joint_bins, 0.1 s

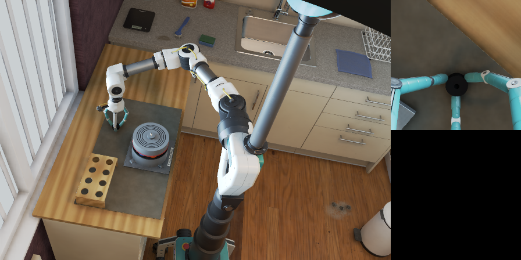R joints 74 71 -92 82 -93 72 -78, 498 -459 23, 0 0 -100, 0 -100 0, 31, tips 0 -22 199, 20 11 199, -18 11 199. Torso joints 479. Base. Camera 388 828 1610, -14 -62 -77, -99 5 14

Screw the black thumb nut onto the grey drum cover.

128 128 128 129 128 129 128 21 128 131 127 125 126 127 131 126 126 128 128 128 128
